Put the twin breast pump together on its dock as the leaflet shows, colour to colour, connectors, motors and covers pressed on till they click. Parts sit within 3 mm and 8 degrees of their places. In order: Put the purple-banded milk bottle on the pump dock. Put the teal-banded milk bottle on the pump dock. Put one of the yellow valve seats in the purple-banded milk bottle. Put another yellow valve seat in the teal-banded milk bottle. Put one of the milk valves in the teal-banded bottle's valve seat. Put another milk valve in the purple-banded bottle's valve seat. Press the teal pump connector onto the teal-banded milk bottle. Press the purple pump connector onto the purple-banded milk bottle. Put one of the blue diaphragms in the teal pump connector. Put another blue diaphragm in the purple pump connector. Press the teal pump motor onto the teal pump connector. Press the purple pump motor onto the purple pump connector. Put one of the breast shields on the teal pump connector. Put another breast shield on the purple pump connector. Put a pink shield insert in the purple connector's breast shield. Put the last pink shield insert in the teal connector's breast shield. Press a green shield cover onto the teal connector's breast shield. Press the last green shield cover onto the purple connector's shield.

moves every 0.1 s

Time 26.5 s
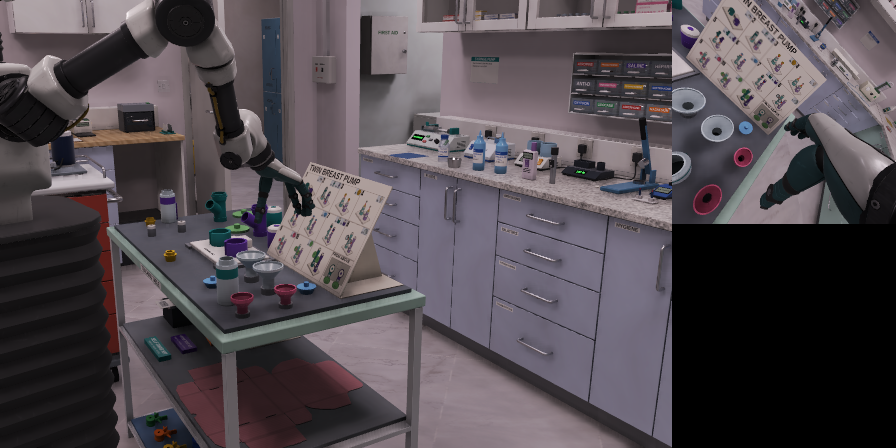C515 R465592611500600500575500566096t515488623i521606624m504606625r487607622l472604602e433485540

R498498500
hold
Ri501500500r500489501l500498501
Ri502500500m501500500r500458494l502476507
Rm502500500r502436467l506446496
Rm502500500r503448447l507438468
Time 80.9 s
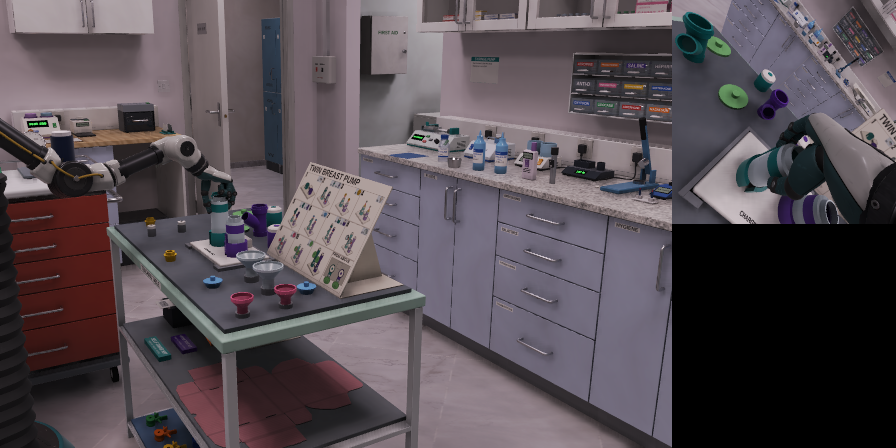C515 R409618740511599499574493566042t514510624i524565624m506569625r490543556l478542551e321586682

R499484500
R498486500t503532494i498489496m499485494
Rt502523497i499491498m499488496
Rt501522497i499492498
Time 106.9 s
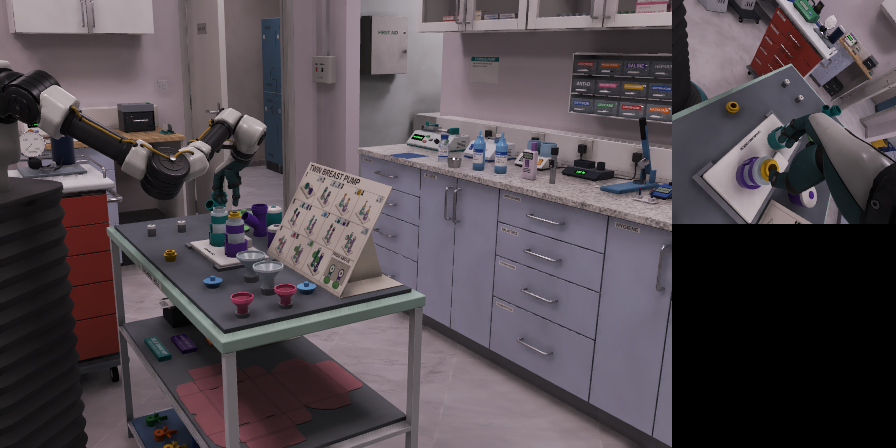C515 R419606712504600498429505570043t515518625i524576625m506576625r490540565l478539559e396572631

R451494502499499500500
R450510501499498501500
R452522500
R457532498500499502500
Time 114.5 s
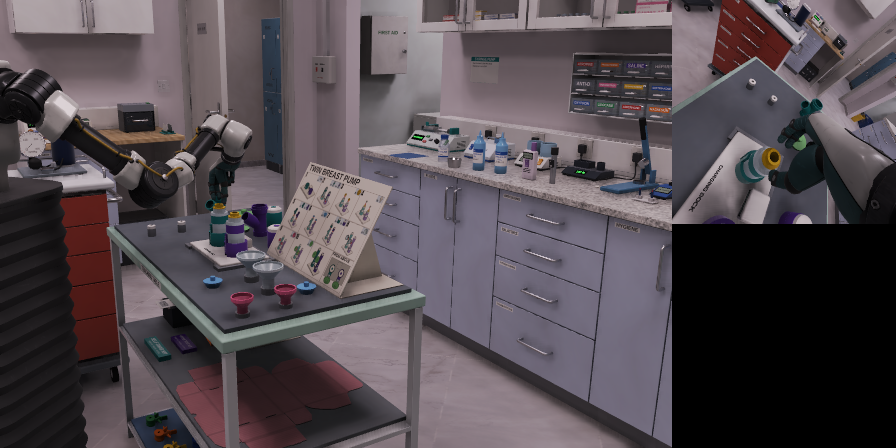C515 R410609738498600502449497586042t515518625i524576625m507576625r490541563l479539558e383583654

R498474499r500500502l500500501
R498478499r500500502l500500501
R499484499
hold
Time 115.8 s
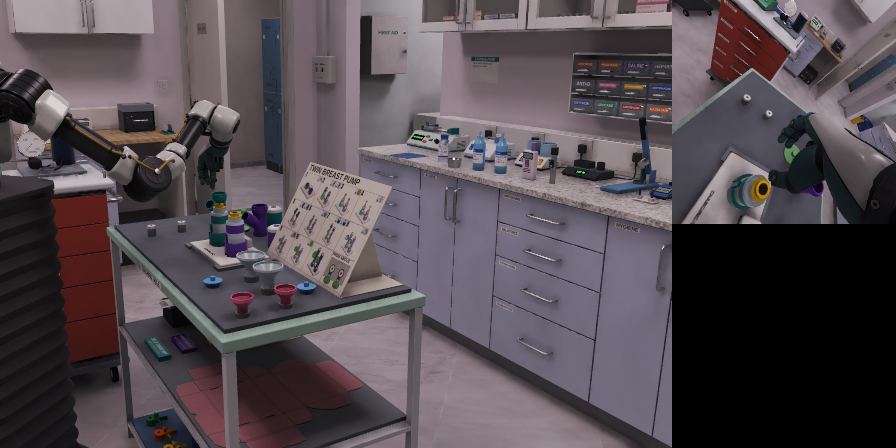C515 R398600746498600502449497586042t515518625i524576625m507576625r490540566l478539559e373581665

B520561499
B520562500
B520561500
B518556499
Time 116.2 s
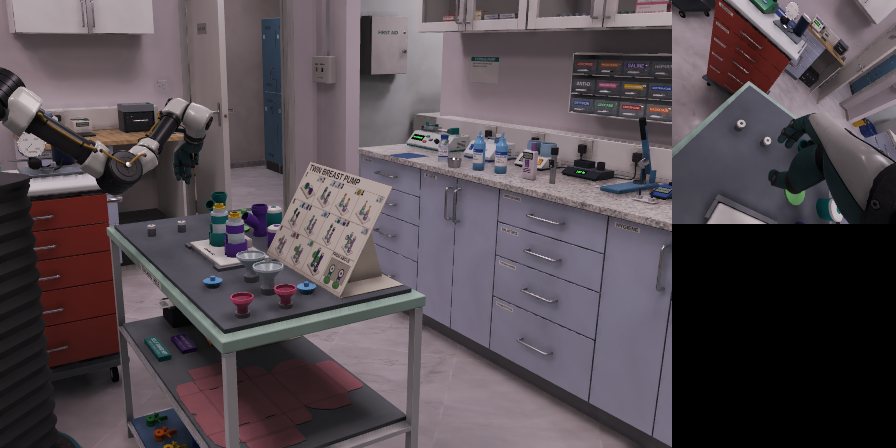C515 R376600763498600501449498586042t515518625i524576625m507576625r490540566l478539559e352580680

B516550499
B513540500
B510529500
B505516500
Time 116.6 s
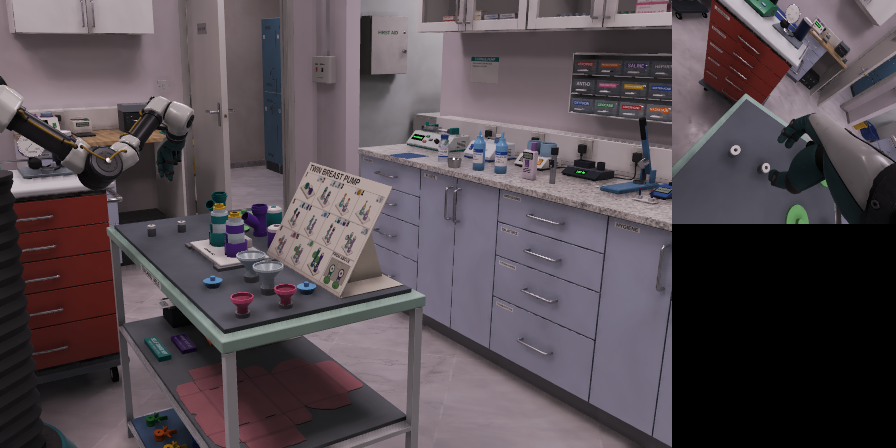C515 R362600774498600501449498586042t515518625i524576625m507576625r490540566l478539559e338580691

hold
hold
hold
hold
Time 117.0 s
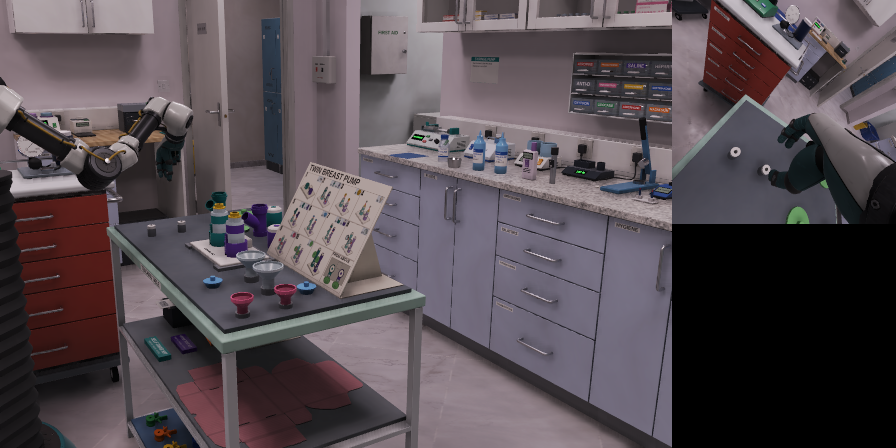C515 R362600773497600502449497586042t515518625i524576625m507576625r490540566l478539559e337580692

hold
hold
hold
hold
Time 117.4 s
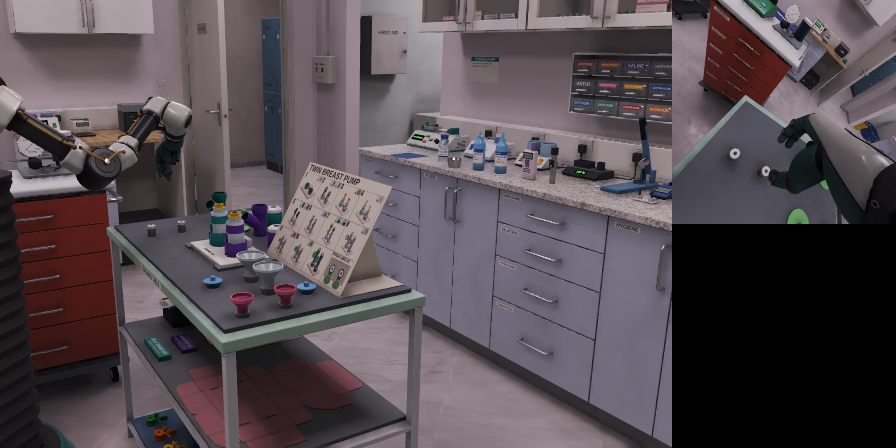C515 R361600775498600501449498586042t515518625i524576625m507576625r490540566l478539559e336580692

hold
hold
R494508500
R489519501
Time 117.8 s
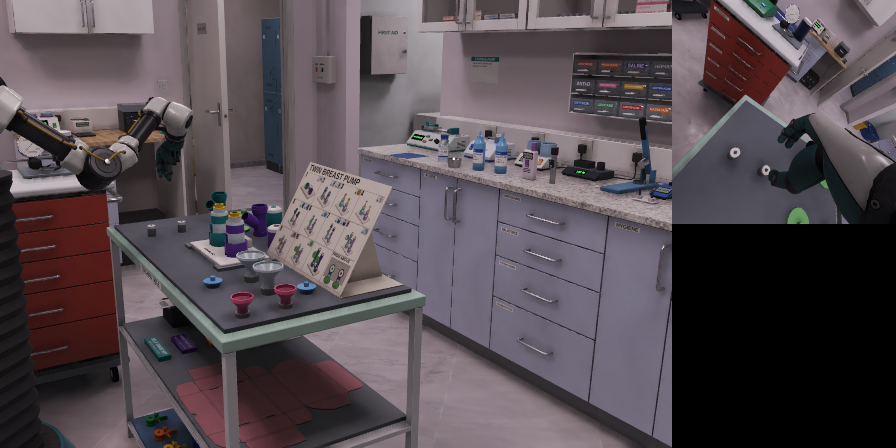C515 R361601774498600502449497586042t515518625i524576625m507576625r490540566l478539559e336581692

R484530501499500499500
R483535500
R481539499
R481539497500500499500
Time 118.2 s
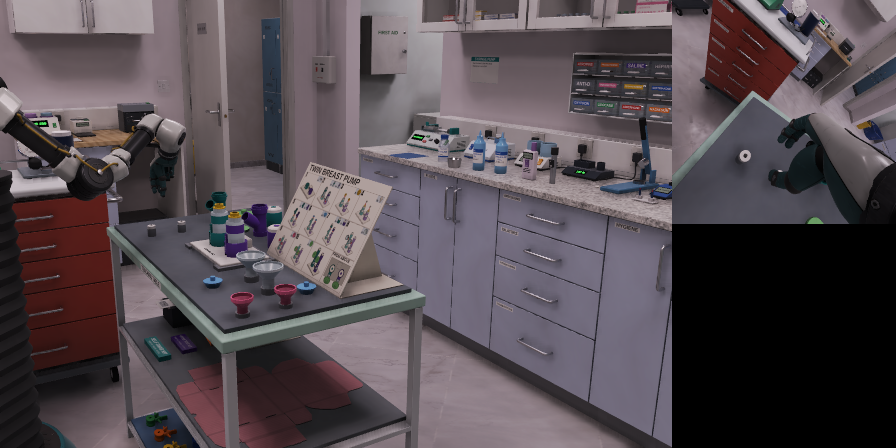C515 R355616775498600501449499586042t515518625i524576625m507576625r490540566l478539559e330588690

R483536496
R484533496
R487527497500500499500
R489522497
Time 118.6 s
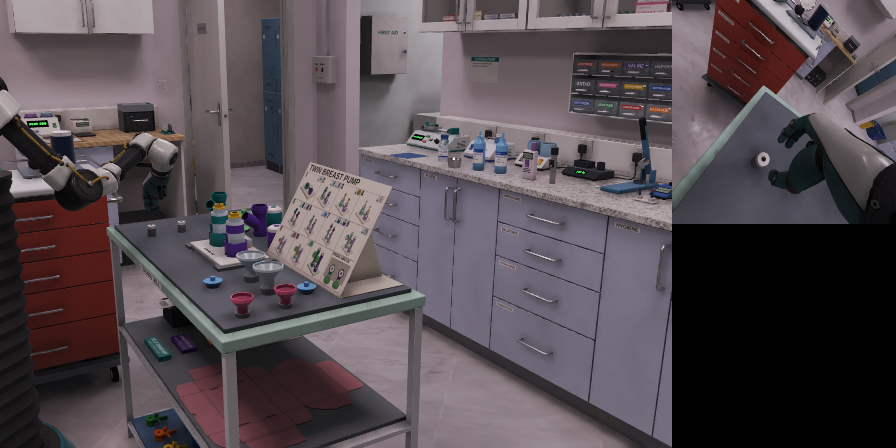C515 R349630773499600501449499586042t515518625i524576625m507576625r490540566l478539559e323594687

R493517497
R496512498
R498506499
hold
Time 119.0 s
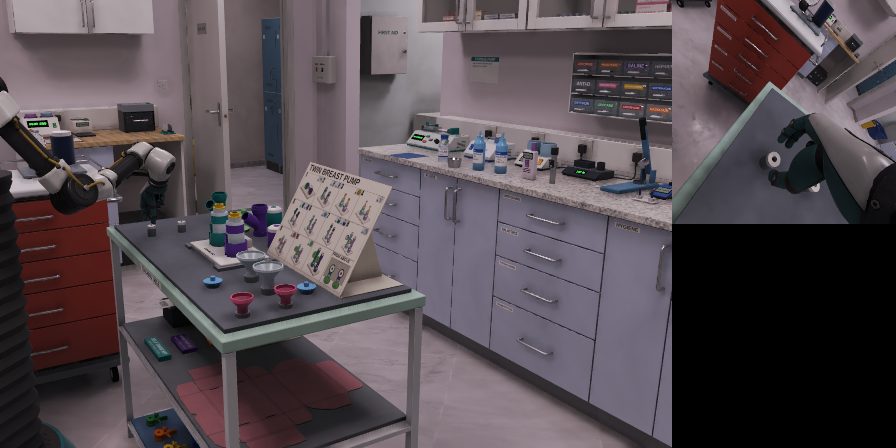C515 R347636773500600500449499586042t515518625i524576625m507576625r490540566l478539559e321596686

hold
hold
R499507500499500499500t500507500i499495500m500495500
R499515501
R498513500i500495500m500495500
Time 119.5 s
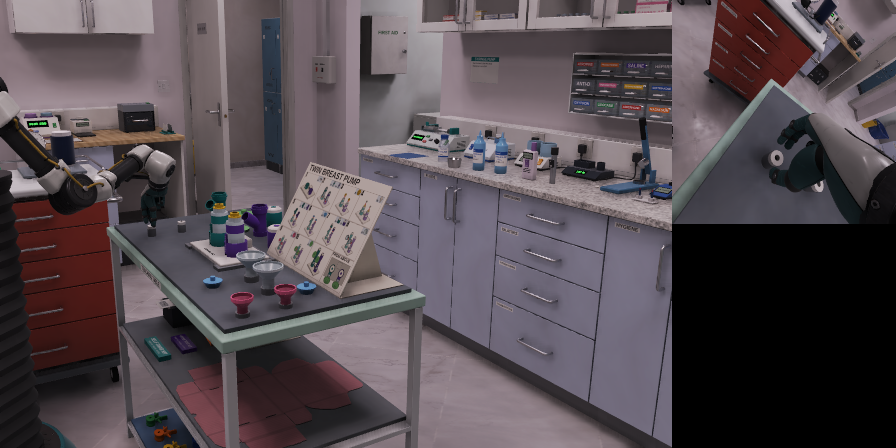C515 R347639773500600499449501586034t515523625i524572625m507572626r490540566l478539559e319597687

R499505500t500506500i500495500m500494500
R499500499t500505500i500495500m500495500
Rt500506500i500495500m500494500
Rt500505500i500495500m500494500
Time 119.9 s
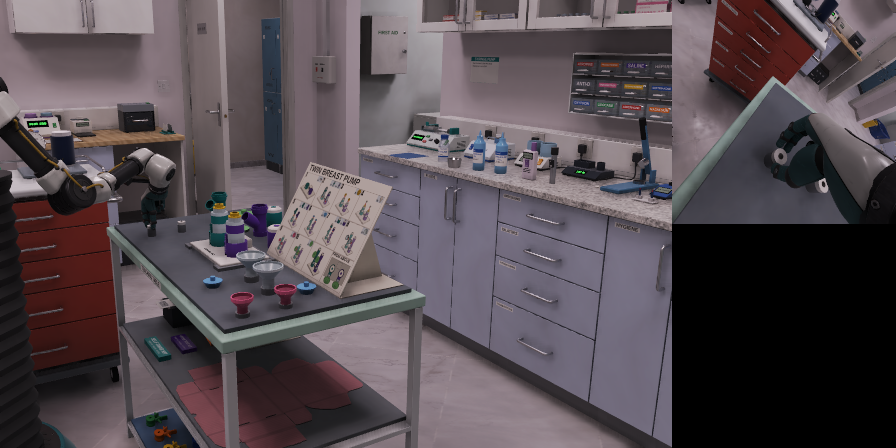C515 R347641773500600499449501586022t515529625i524566625m507566626r490540566l478539559e319597687

R499499500i500495500m500494500
Rt500501499i500495500m500499500
Rt500505499i500499500m500498499
Rt500510497i499498499m499497498r500500499l501501499
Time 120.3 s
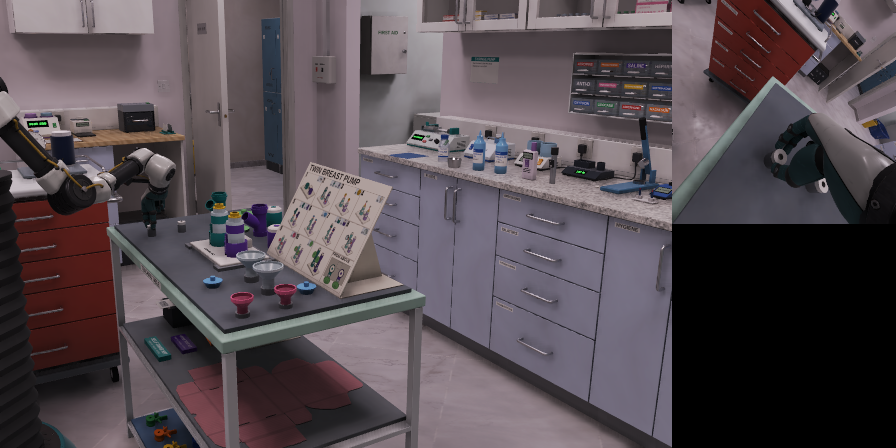C515 R347641773500600500449501586019t515529625i524563626m507563626r490540566l478539559e319597687

R499493499t501513497i499498499m499495498r500500497l501501497
R499481499t501511497i499497499
R503471498r500500497
R512466494499501500500i500495498r500500497l500500498
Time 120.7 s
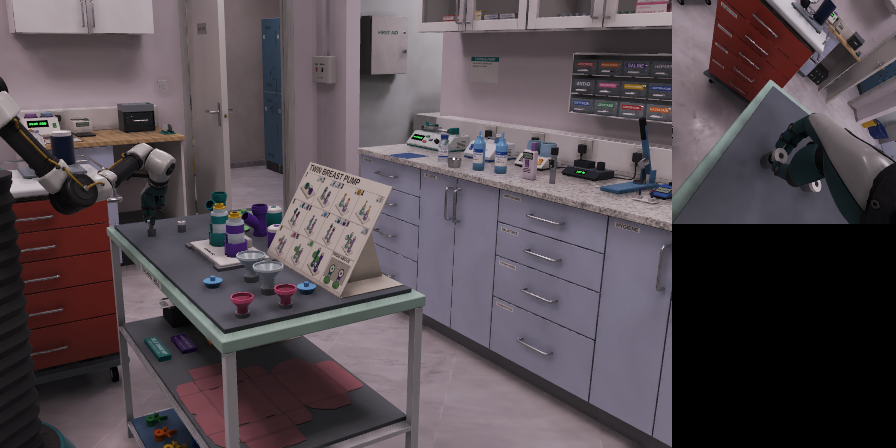C515 R348635773501600500449501586017t516531625i524564626m506563626r490540563l479540556e321596687

R524468487498502500500l500500498
R536471480498503499500t500509498r500500497l500501498
R544474476498504499500
R546475475498504500500r500501497l501501498
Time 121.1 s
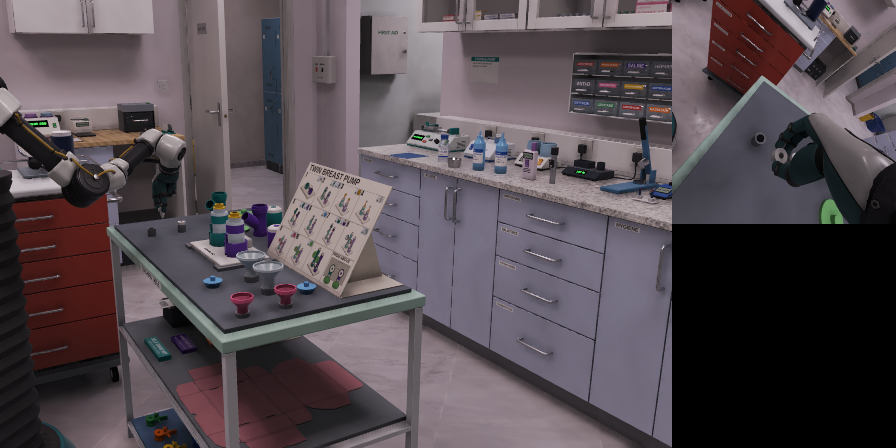C515 R361624766501600497452503588017t515531625i524563625m506563626r490540560l478541554e332588681

R546474474498505500500
R545474474498505500500l500501498
R546473475499506499500
R545474475500506499500r500501499
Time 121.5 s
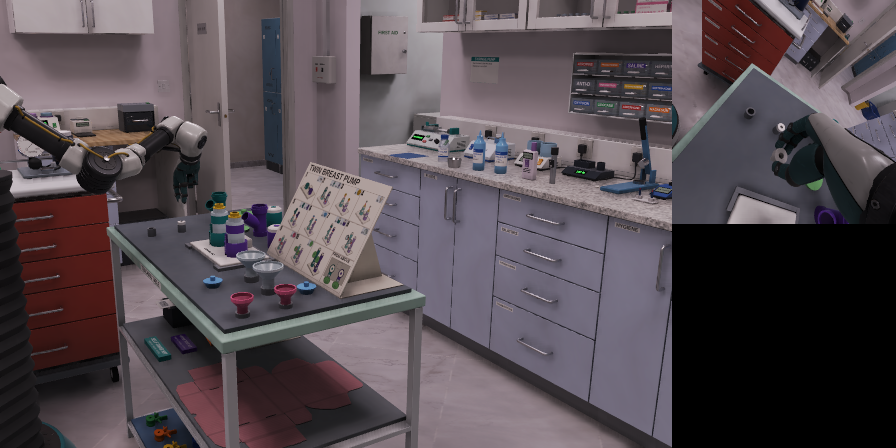C515 R380614756501600494459505591017t515531625i524563625m506563626r490541558l478542552e343577676

R545474475501506499500
R541476476501506500500
R537479477501506500500r500501499
R533482478502506499500
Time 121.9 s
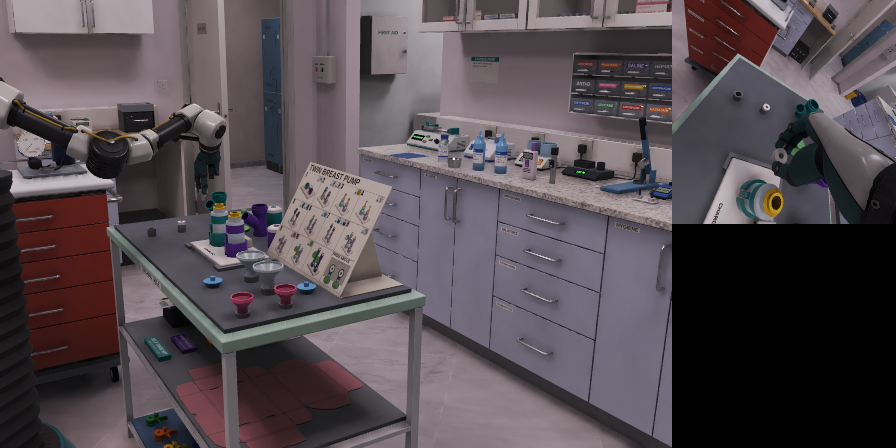C515 R398605746501600496467504594017t515531625i524563625m506563626r490542557l478542552e350566673

R527486480502505499500
R523490482502505500500
R515496487501504500500
R509502491
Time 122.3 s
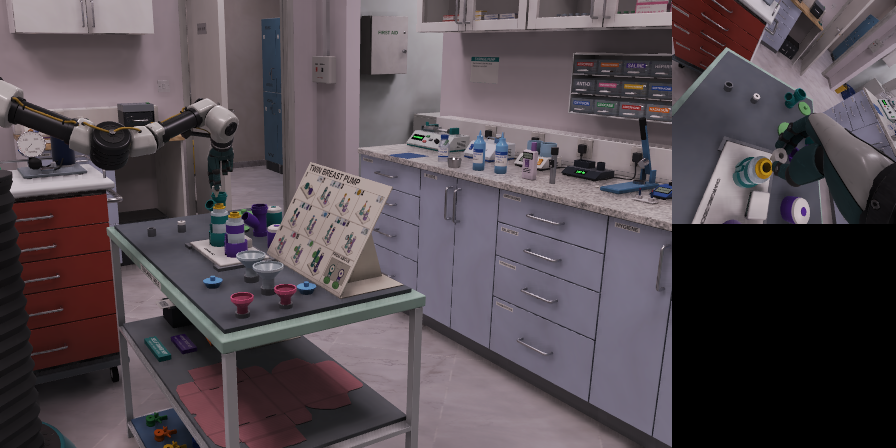C515 R408601739501600498473502596017t515531625i524563625m506563626r490542557l478542552e353561671

R503505495
R500503498
R498500500501500500500
hold
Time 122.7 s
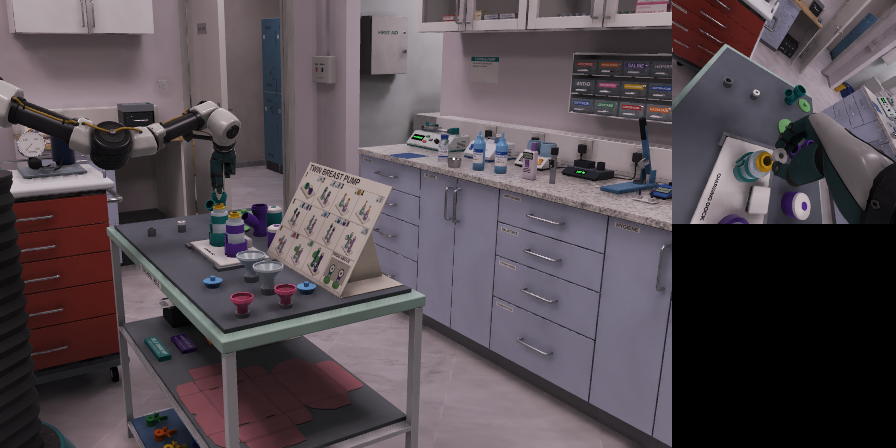C515 R409603738501600499474501596017t515531625i524563625m506563626r490542557l478542552e353561671

R498498499
hold
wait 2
R497497499
hold
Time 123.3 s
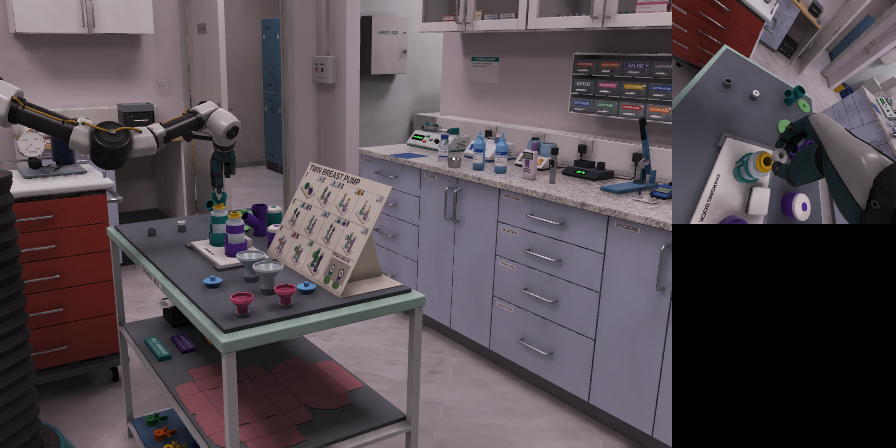C515 R409603738501600499474501596017t515531625i524563625m506563626r490542557l478542552e353561670

hold
hold
R498503498501500497500
R498507497502500496500
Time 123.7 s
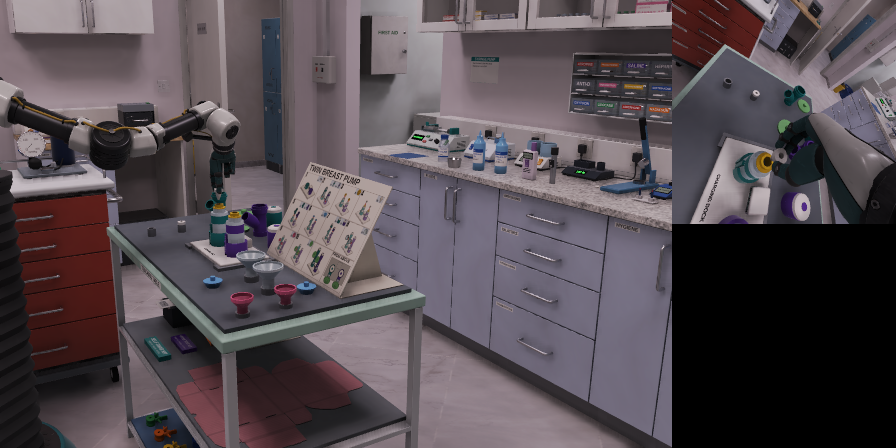C515 R409604738502600499474501596017t515531625i524563625m506563626r490542557l478542552e353561669

R498507497
R498505498501500498500
R498506500
R498507500
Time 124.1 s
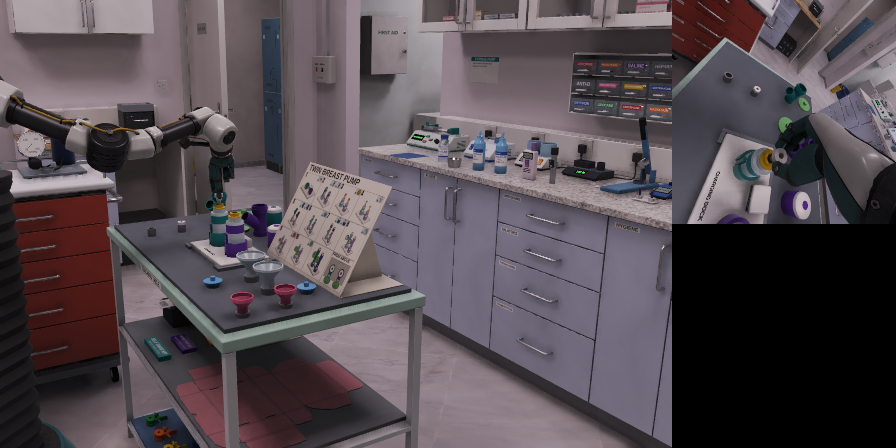C515 R409607737505600501474500596017t515531625i524563625m506563626r490542557l478542552e352562666

R498511500
R498514499
R498510499
hold
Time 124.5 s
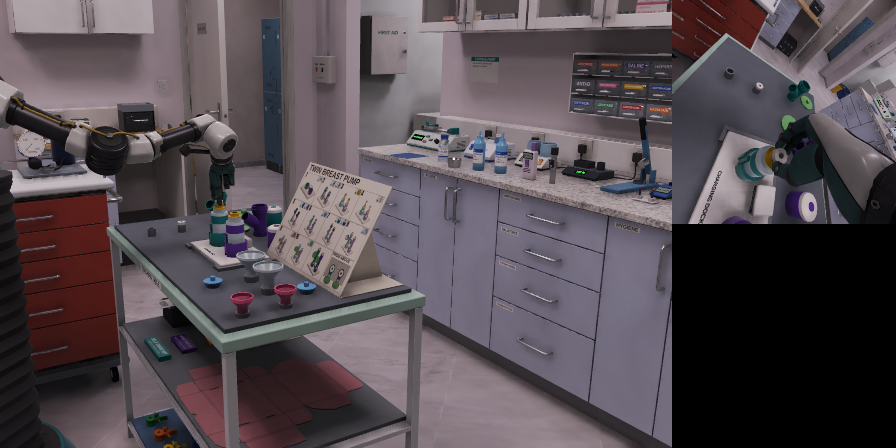C515 R409612737505600501474500597017t515531625i524563625m506563626r490542557l478542552e351564667

hold
Rt500507498i499497499m501496498
Rt500502500i500499500m500499500
R499497500t500499500i500501500m500501500
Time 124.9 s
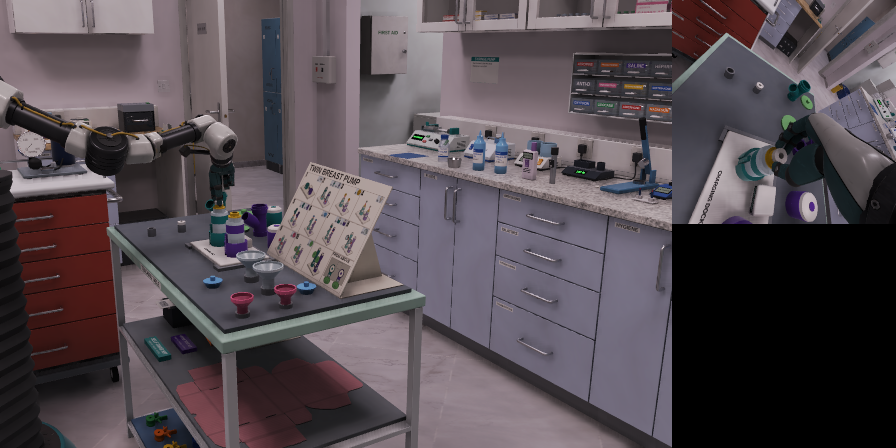C515 R409612737505600501474500596018t515530625i524564625m506563626r490542557l478542552e351564667

Rt500497500i500503500m499503500
Rt500495500i500505500m500505500
Rt500488499i500513500m500512499r500498503l500500502
Rt500490499i500509500m500509499r500498506l500498505
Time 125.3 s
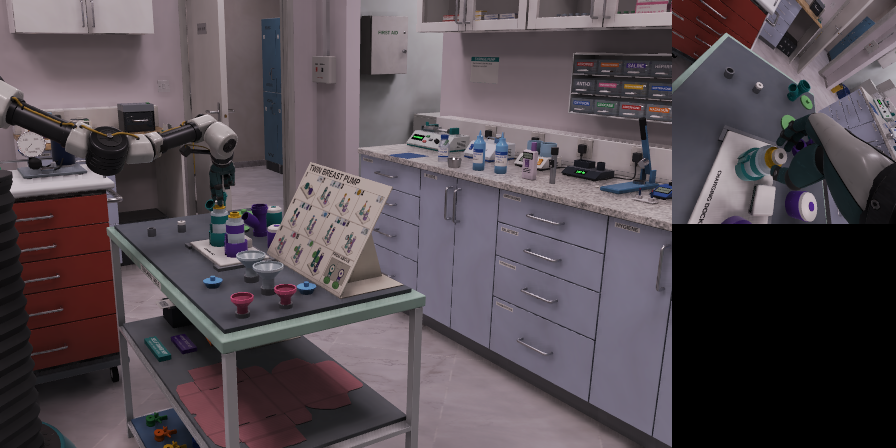C515 R409612737505600501474500596034t515523625i525573625m506572625r490541558l478542553e351564667

Rt500494499i499505500m500506500l500499503
R498498499m500501500l501497504
R497493500t500499500m500501500r500500502l501499503
R496484502r500500502l501499503
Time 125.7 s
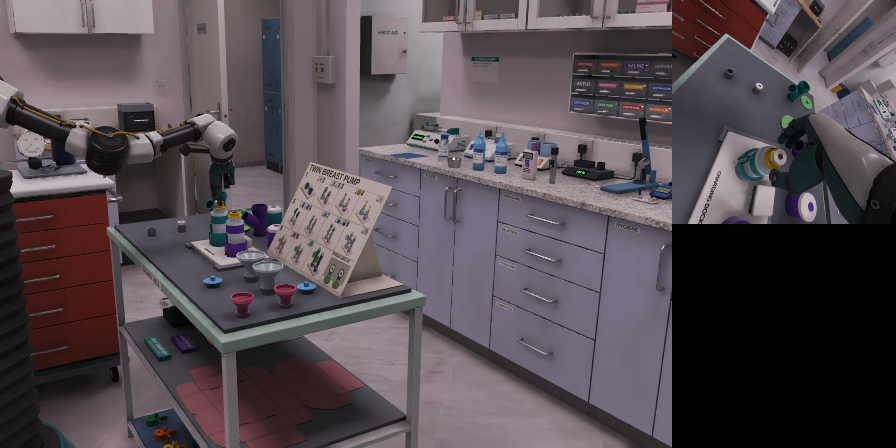C515 R409611737505600501474500596041t515519624i524575625m506575625r490540563l479539558e352564667

R492478509499500501500r500500502
R484479519499500502500r500500502l500500502
R476485530i500501500
R471490538499500502500r500500501l500500501
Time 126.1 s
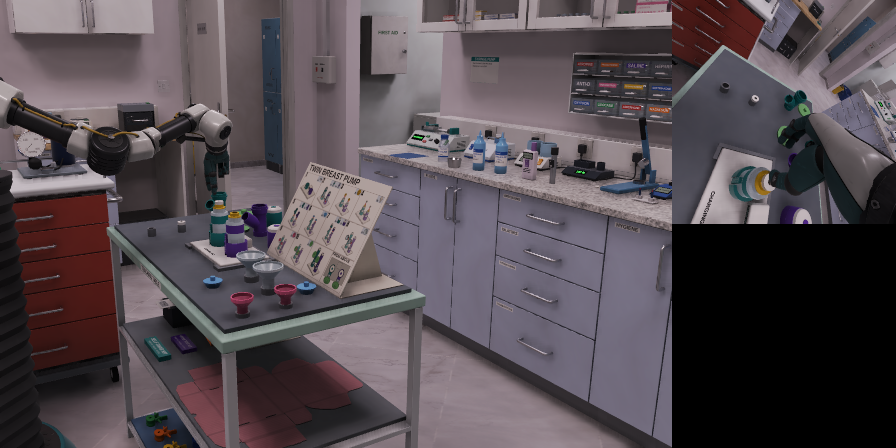C515 R403604746503600500474501596042t515518624i524575625m506576625r490540565l479539560e351565670

R469496542500501502500
R468503544500501502500
R469513542500501501500
R469521540501501501500
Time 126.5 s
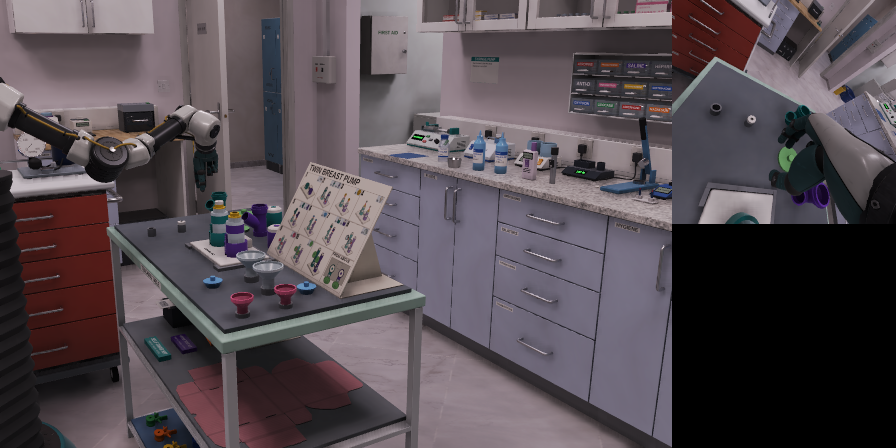C515 R390607764500600500475501597042t515518624i524576625m506576625r490540566l479539560e345572684

R470527536
R471531532
R472531528
R472529525500499500500
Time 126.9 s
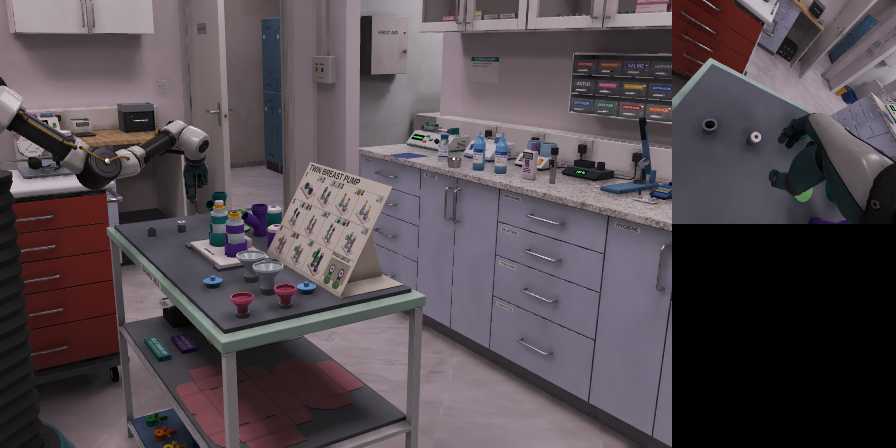C515 R379620777500600500475500597042t515518624i524576625m506576625r490540566l479539560e336580694

R474526522
R477523518500499500500
R481520514500499499500
R484518511500499499500
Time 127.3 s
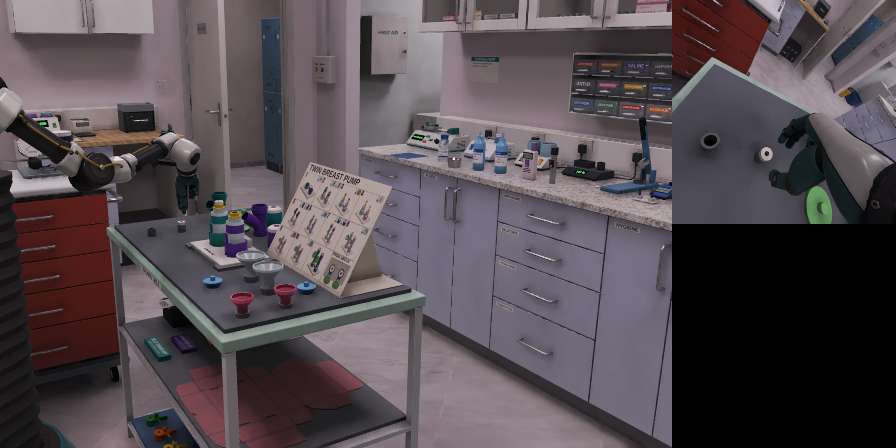C515 R371630784500600500474500596042t515518624i524576625m506576625r490540566l479539560e328584701

R488515507
R492512503
R495508501
hold
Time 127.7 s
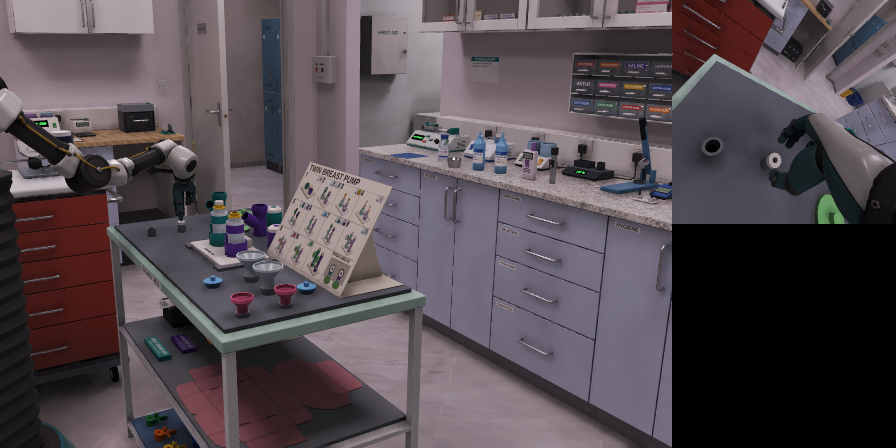C515 R368636786500600500473500596042t515518624i524576625m506576625r490540566l479539560e325586703

hold
hold
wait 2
R500498499
hold
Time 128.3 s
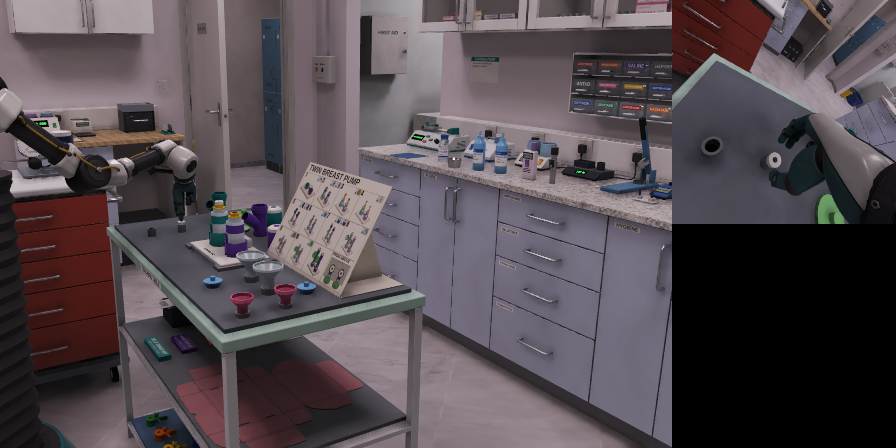C515 R368636786500600500474500596042t515518624i524576625m506576625r490540566l479539560e325586703

hold
hold
R499507500t500505500i500496500m501496500
R499515500
R498514499i500496500m500496500
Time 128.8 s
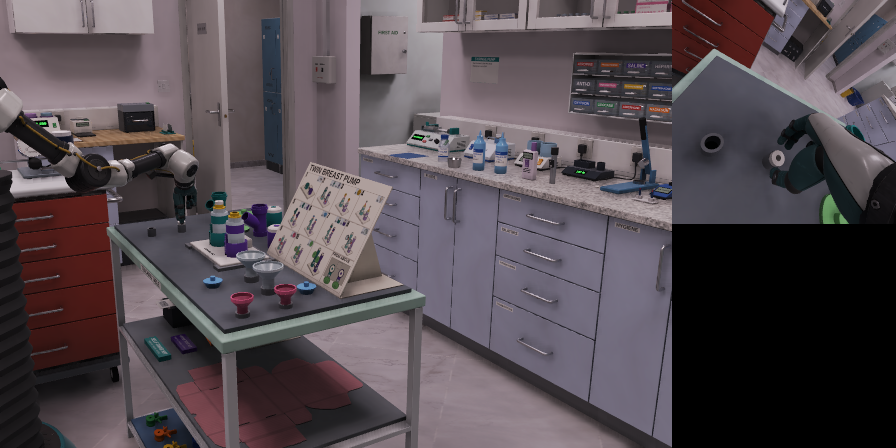C515 R369640786500600500474500596035t515522624i524572625m507572625r490540566l479539560e325585704

R499505499t500504500i500496500m500496500
R498500499500499500500i500496500m500496500
R498499499t500503500i500496500m500496500
Rt500503500i500496500m500496500
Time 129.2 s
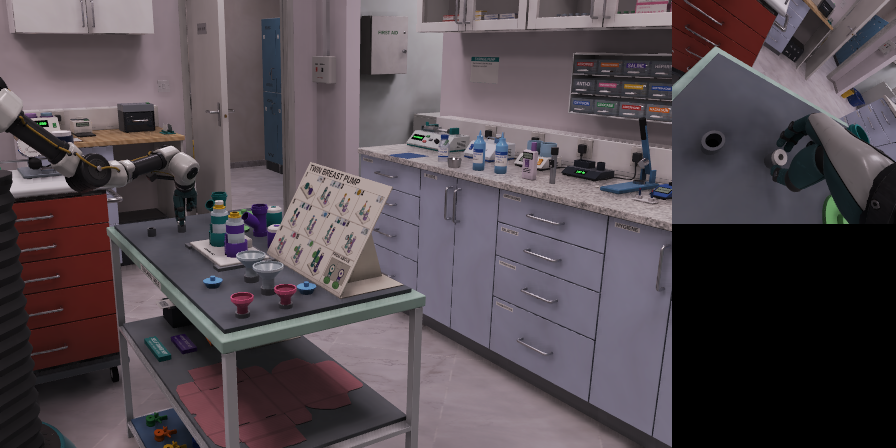C515 R369641786500600500473500596027t515525624i524568625m506568625r490540566l479539560e324585705

Rt500504500i500496500m500496500
Ri500496500m500496500
Rt500504500i500496500m500496500
Rt500504500i500496500m500496500
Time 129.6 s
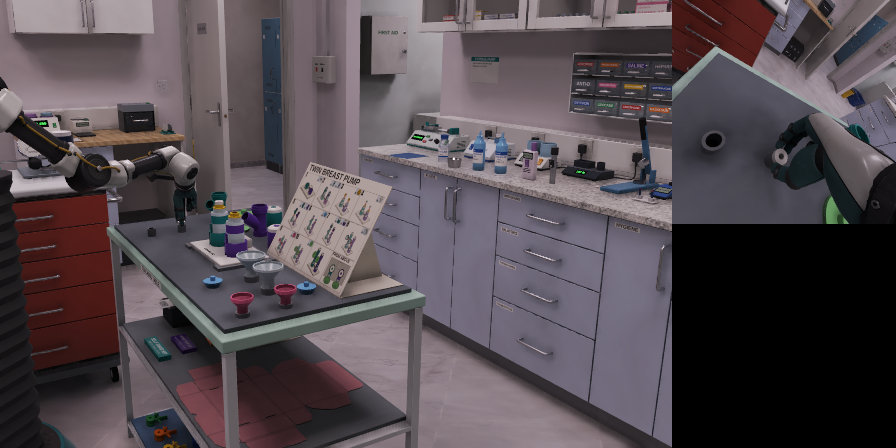C515 R369641786500600500473500596020t515528624i524563625m506563625r490540566l479539560e324585705

Rt500499500i500501500m500496500
R499497500t500503499i500499499m500499499
Rt501508498i499497499m500498499r500501498l500500498
Rt501512497i499495499m500498498r500500497l501500497
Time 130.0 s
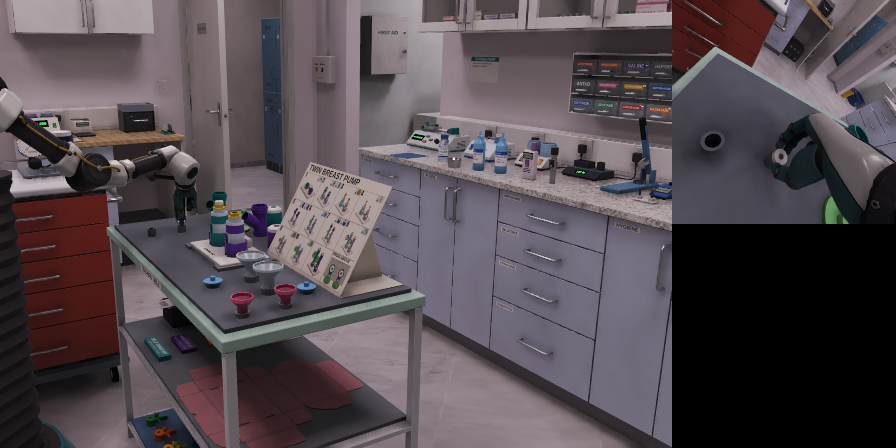C515 R369641786500600500473500596018t515529624i523563625m507562625r490540565l479539559e324585705

Rt500508498i500497499m500498499
Ri500496499m500497499r500500497l501501497
Rr500500497
R498496499t501508498l500500498
